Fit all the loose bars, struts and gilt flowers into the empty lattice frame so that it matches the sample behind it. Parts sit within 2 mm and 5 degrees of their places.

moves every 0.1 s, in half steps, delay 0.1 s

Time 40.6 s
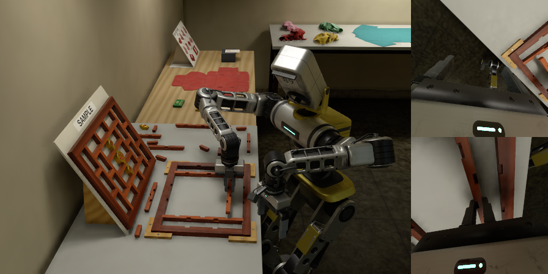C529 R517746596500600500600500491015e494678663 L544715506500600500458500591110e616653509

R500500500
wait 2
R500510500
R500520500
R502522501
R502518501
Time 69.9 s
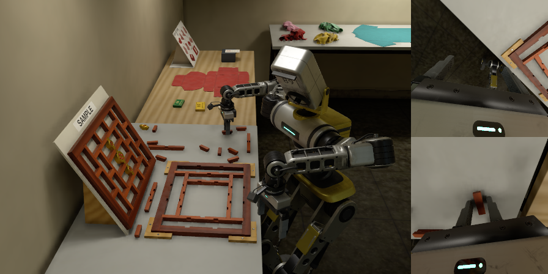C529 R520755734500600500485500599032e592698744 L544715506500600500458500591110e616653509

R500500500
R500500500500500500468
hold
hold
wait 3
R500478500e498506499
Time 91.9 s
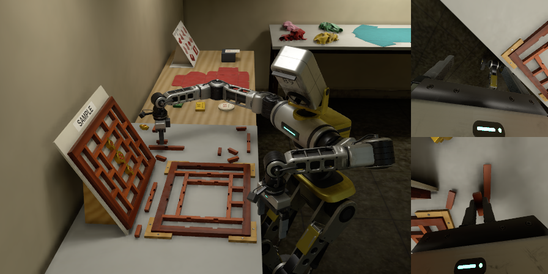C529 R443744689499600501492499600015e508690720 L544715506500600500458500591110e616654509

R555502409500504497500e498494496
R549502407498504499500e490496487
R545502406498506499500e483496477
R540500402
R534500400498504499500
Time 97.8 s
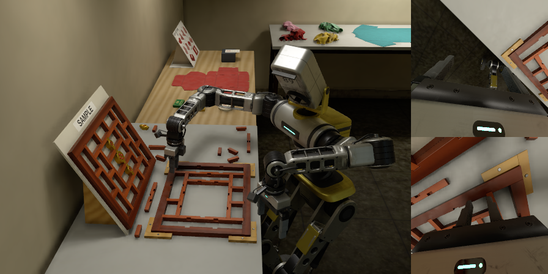C529 R458745636491600503532500595032e496688699 L544715506500600500458500591110e616653509

R459500599502516504500
R454500599504516505500
R456500587504514505500
R457500573502512504500
R466500554503510502500
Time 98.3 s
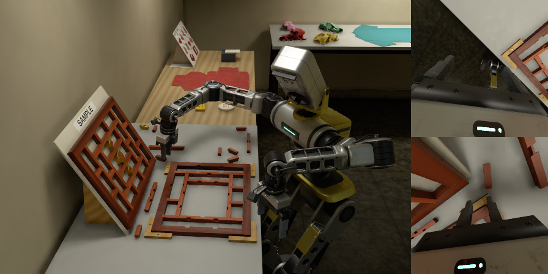C529 R447745662486599507546500589032e503688712 L544715506500600500458500591110e616654509

R476502537503508502500
R486506522
R490510513
R496510505
R500508500
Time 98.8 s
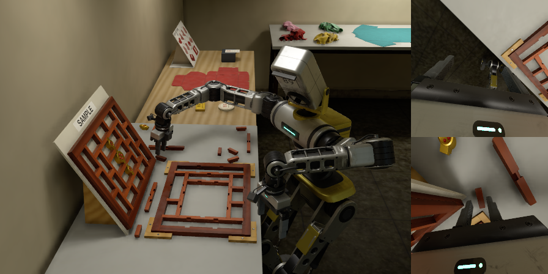C529 R441746672485599509551500586032e504689714 L544715506500600500458500591110e616654509

hold
hold
hold
R500516500
R500534500
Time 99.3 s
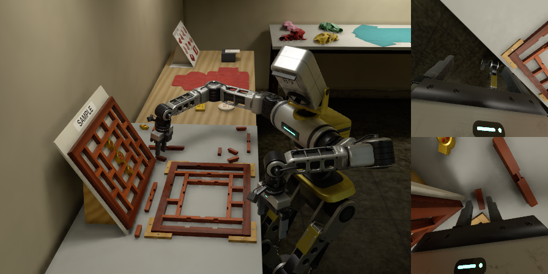C529 R441747672485598509551500586032e504689714 L544715506500600500458500591110e616654509

R498538499
R498530499
R500516500
hold
hold
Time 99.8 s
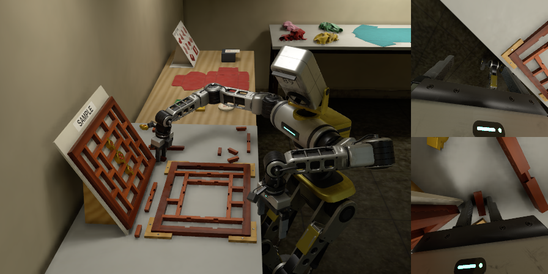C529 R441755672485599509551500586032e503692713 L544715506500600500458500591110e616654509

R500500500500502500468
hold
hold
hold
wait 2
R500476500
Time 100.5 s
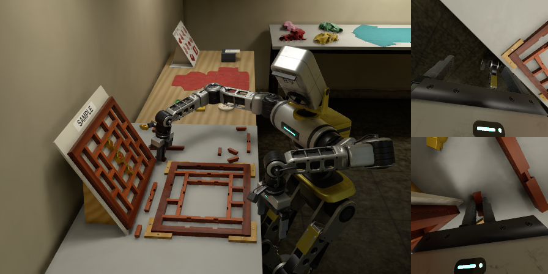C529 R441755672485599509552500586015e503692713 L544715506500600500458500591110e616654509

R501454498e502478501
R505452486500496500500
R511464473500492500500
R518480451500488500500
R525494431500486500500
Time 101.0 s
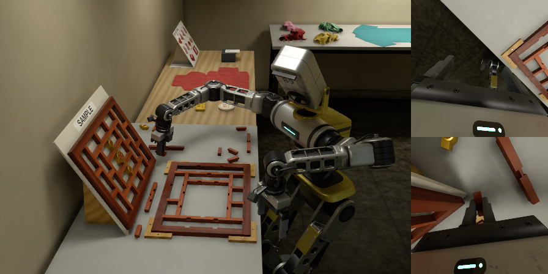C529 R442746669485598508549500587015e503688713 L544715506500600500458500591110e616654509

R532500413500482500500
R536500404500478500500
R537500400500476500500
R537500400498476499500
R537500400498478499500e480492444
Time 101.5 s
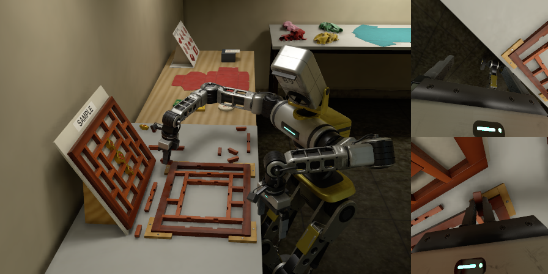C529 R451745646483598506533500595015e498688703 L544715506500600500458500591110e616654509

R537500403500478500500
R534500410500480500500
R529502424500482500500
R521500443500486500500
R515500458498490499500
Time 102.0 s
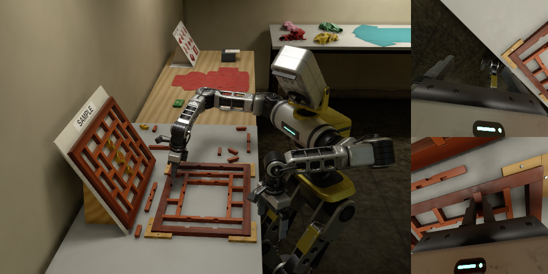C529 R460745620483598503513499599015e493687687 L544715506500600500458500591110e616653509

R510502475
R505506486499498502500
R501506496
R500506500
hold
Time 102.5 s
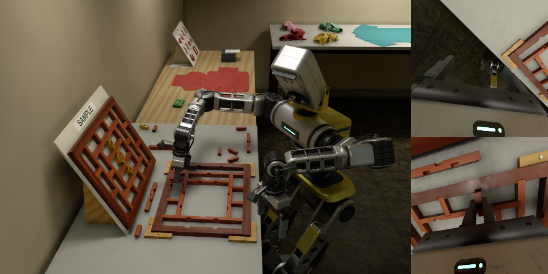C529 R463746614482598501508500600015e493687682 L544715506500600500458500591110e616653509

R500502500
R500502500
hold
hold
hold
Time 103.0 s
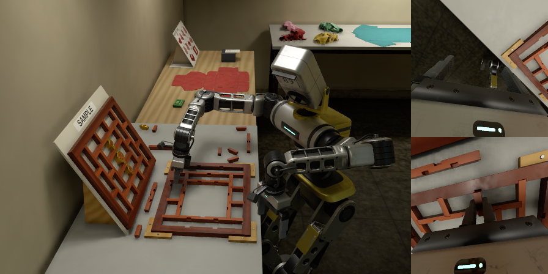C529 R463746614482598501508500600015e493688682 L544715506500600500458500591110e616653509

R500510500501500498500
R500518500
R500522500
R500520500
R500518500
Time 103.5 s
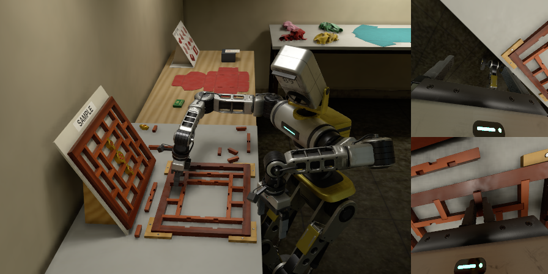C529 R463750614483599502508499600015e493689682 L544715506500600500458500591110e616653509

R500518500
R500518500
R500514500
R500508500
R500504500
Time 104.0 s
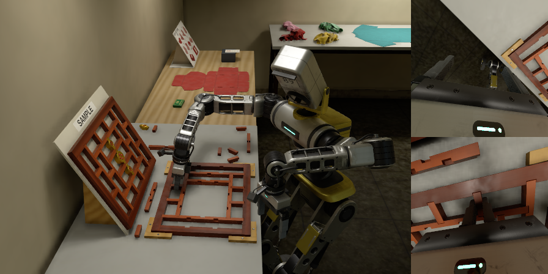C529 R463754614483599502508500600015e493691682 L544715506500600500458500591110e616653509

hold
hold
R500504500500500500514
hold
hold
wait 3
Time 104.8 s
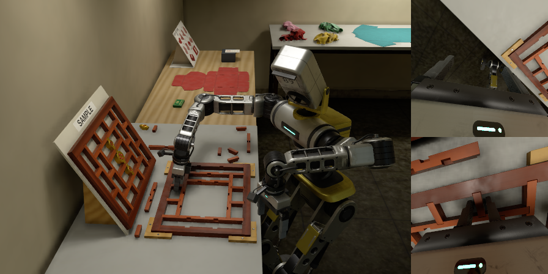C529 R463755614483599502508500600029e493691682 L544715506500600500458500591110e616653509

R500476500
R500454503500498500500
R506452512500492500500
R516464525500486497500
R528478542500474497500
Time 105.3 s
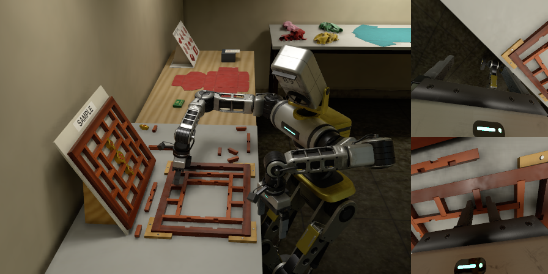C529 R464746616483599501504500600029e493688684 L544715506500600500458500591110e616653509

R539494561501462496503
R548500575501452493500e527496592
R556500584501448493500e537494597
R560500586502446494500
R558500588504444495500
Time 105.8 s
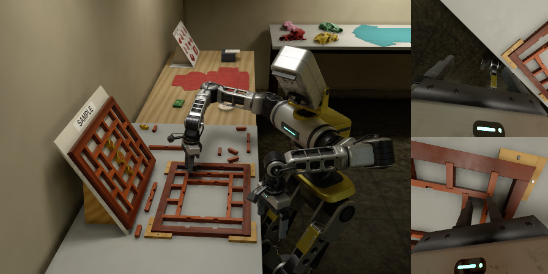C529 R476745635488599495464500593032e499687705 L544715506500600500458500591110e616654509

R558500588505444494500
R558500588505444494500
R558502588505444494500
R558502588505444494500
R558500588506444495500
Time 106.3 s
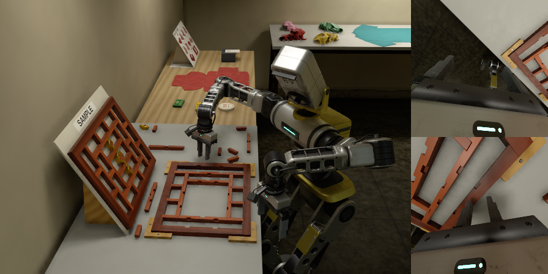C529 R492745659495600495421500562032e516689728 L544715506500600500458500591110e616654509

R558500588508446496500
R552500580507452498500
R543500569504458498500
R534502551504466498500
R523506536504476498500
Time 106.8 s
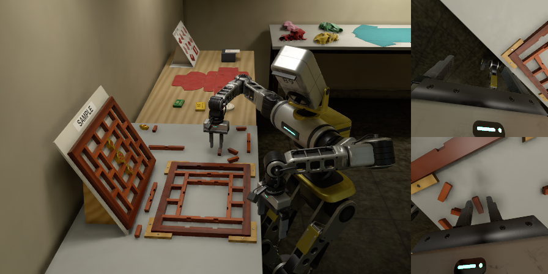C529 R506745680499600498402499520032e540693744 L544715506500600500458500591110e616654509

R513508523504486498500
R507510513501494498500
R504510505500498500500
R502508501
R500504500
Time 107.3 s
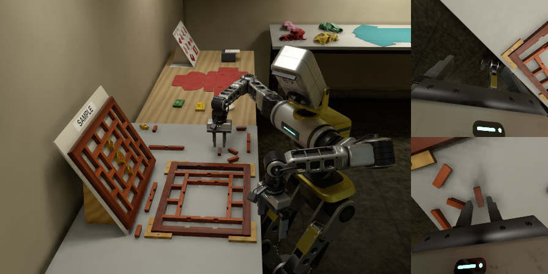C529 R509747685500600500401500510032e547693746 L544715506500600500458500591110e616654509

hold
hold
R500518500
R500534500
R500536500
R500528500
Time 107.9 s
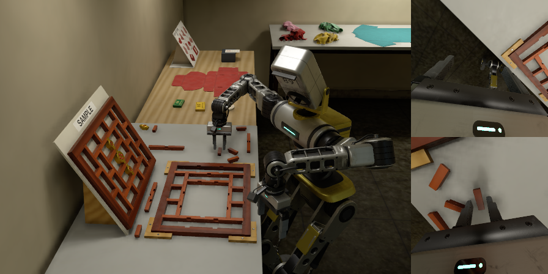C529 R509751685500600500401500511032e547693746 L544715506500600500458500591110e616654509

R500516500
R500506500
hold
R500500500500500500468
hold
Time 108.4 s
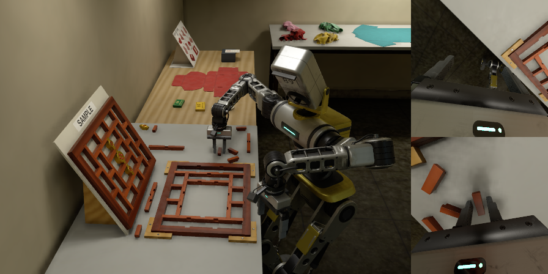C529 R509755685500600500401500511032e547693746 L544715506500600500458500591110e616654509

hold
hold
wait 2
R500476500e504510498
R501454498
R497454488
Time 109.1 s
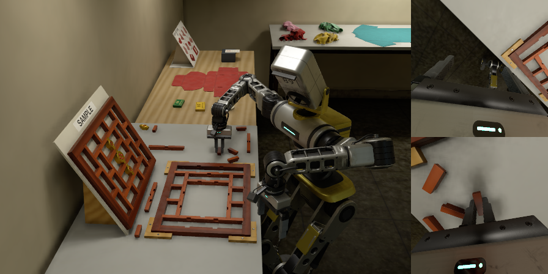C529 R509753685500600500401500511015e547693746 L544715506500600500458500591110e616654509

R494464472
R488478453
R485490435
R480498418
R477500406500498500500
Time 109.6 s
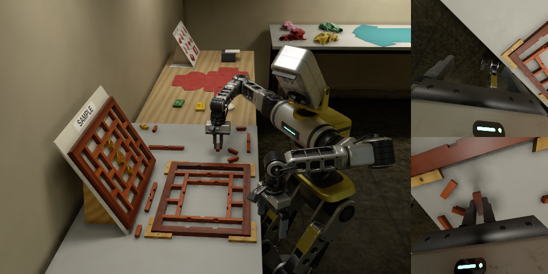C529 R507745675500600500401500511015e535692741 L544715506500600500458500591110e616654509

R477500402
R476500403
R478500404e424484419
R478500404497498500500
R479500413
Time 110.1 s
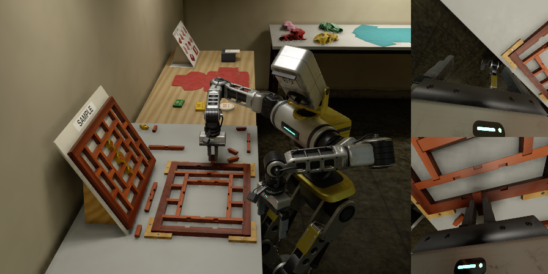C529 R501745648500600501400500510015e508688720 L544715506500600500458500591110e616654509

R483500427
R487500445
R489500461
R493504477
R497508488
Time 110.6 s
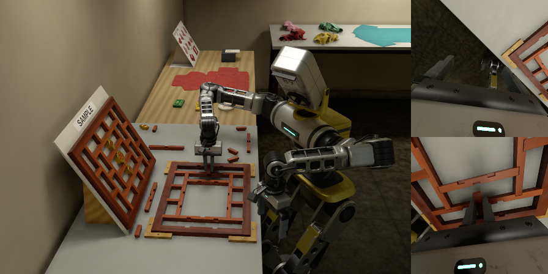C529 R496745630500600500400500509015e498687702 L544715506500600500458500591110e616654509

R499508494
R500506500
R499504502
hold
R500502500
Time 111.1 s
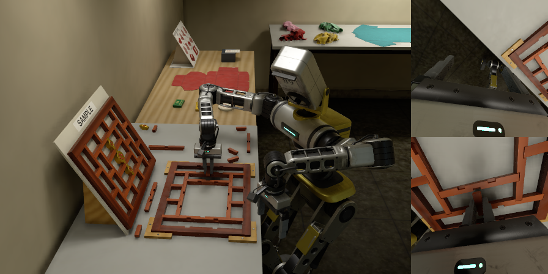C529 R496746628500600499400500509015e497687701 L544715506500600500458500591110e616654509

hold
hold
hold
R500510500
R502518501
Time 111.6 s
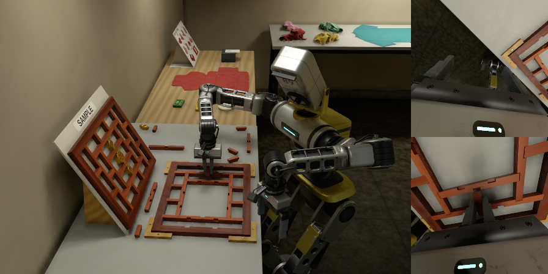C529 R496747628500600499400500509015e497688701 L544715506500600500458500591110e616654509

R502522501
R500520500
R500520500
R500518500
R500516500
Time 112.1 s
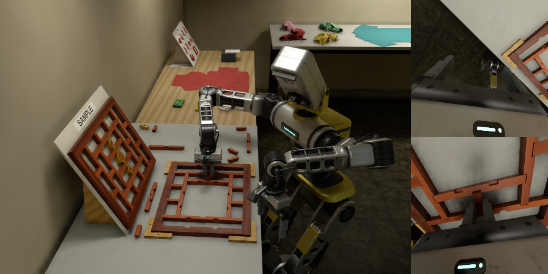C529 R496753629500600500400500509015e497690701 L544715506500600500458500591110e616654509

R500514500
R500508500
hold
hold
R500504500500500500514
hold
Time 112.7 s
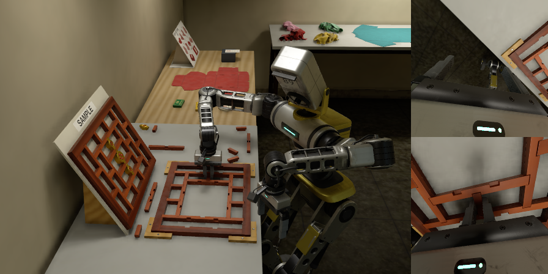C529 R496755629500600500400500509015e497691700 L544715506500600500458500591110e616654509

hold
hold
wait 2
R500476500
R499454502
R501452511
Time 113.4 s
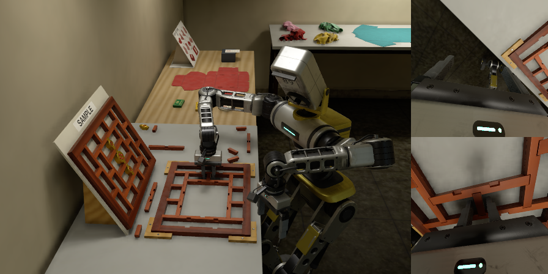C529 R496753629500600500400500509029e497691701 L544715506500600500458500591110e616654509

R504464524e510480523
R507478540e518486539
R509490557
R509492573
R510484581
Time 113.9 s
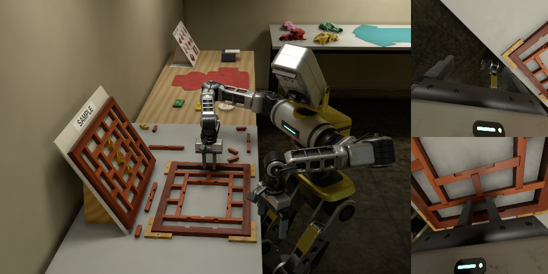C529 R497745637500600500400500509029e501687710 L544715506500600500458500591110e616653509

R512478585
R511472584
R511472584
R512474583
R509478567
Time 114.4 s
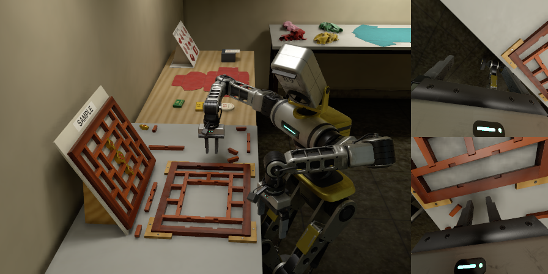C529 R500739660500600499400500509029e518688731 L544715506500600500458500591110e616653509

R507484546
R503492522
R499498507
hold
hold
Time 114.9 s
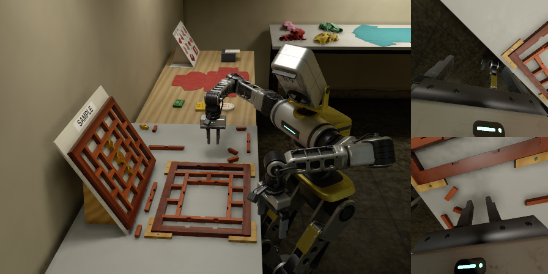C529 R502735671500600499400500509029e529689738 L544715506500600500458500591110e616653509

hold
B499500495
B500500486
B500500476
B500500466
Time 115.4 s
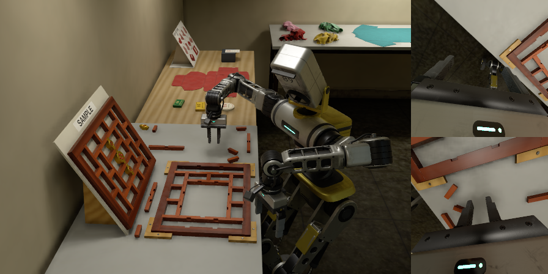C529 R503735674500600500401500512029e531689739 L541715508500600500461500592110e614653509

R502500501 L499500502 B500500457
B501500448
B501500441
L497500500 B500500435
R502500501 B500500430
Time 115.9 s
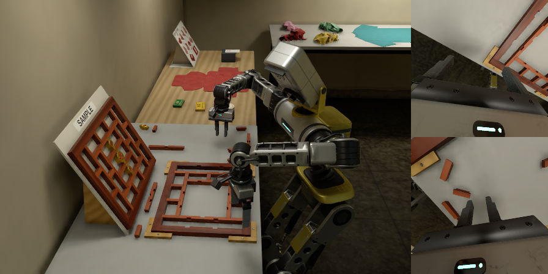C529 R513735692500600500405500530029e551689750 L518715522500600500479500598110e592653508

B501500426
B501500423
B501500421
B500500421
B500500422
